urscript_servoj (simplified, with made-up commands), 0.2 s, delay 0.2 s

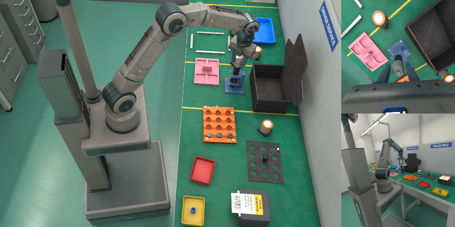R joints -25 35 -15 79 10 67 143, 620 160 174, -1 1 -100, 72 -70 -1, 42. Torso joints 442. Base. Camera 151 -828 1229, 9 57 -82, 99 -14 0
servoj([-0.4411, 0.6185, -0.2594, 1.3784, 0.1698, 1.1719, 2.5028])
rq_move(157)
set_torso([0.442])
set_base([0.000, 0.000, 0.0000])

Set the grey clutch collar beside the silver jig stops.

servoj([-0.5042, 0.6295, -0.3601, 1.3774, 0.2304, 1.1823, 2.9019])
set_base([0.000, 0.000, 0.0005])
